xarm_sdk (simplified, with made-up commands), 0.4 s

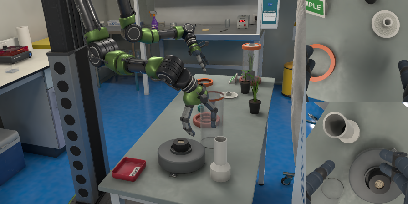R 615 -420 174, 20 -14 -97, -78 -62 -7, 70, tips 0 -44 146, 12 43 147, -12 43 146. L 508 395 145, 47 3 -88, 10 -99 2, 126, tips 0 75 145, 12 -74 147, -12 -74 147. Camera 777 -1414 695, -29 88 -38, 95 29 -7
right.set_servo_cartesian([615.1, -420.2, 173.8, -175.9, -13.6, -52.5])
right.set_gripper_position(472)
right.move_thumb(0.0, -44.2, 145.8)
right.move_index(11.5, 42.8, 146.5)
right.move_middle(-11.5, 43.2, 146.5)
left.set_servo_cartesian([508.0, 395.3, 144.9, 178.4, -28.3, 6.4])
left.set_gripper_position(850)
left.move_thumb(0.0, 75.2, 145.4)
left.move_index(11.5, -74.1, 146.5)
left.move_middle(-11.5, -74.1, 146.5)

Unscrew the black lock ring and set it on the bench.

right.set_servo_cartesian([577.9, -403.3, 151.2, -176.6, -7.5, -69.9])
right.set_gripper_position(475)
right.move_thumb(0.0, -44.5, 145.8)
right.move_index(11.5, 43.1, 146.5)
right.move_middle(-11.5, 43.0, 146.5)
left.set_servo_cartesian([508.0, 395.1, 145.0, 178.4, -28.4, 6.4])
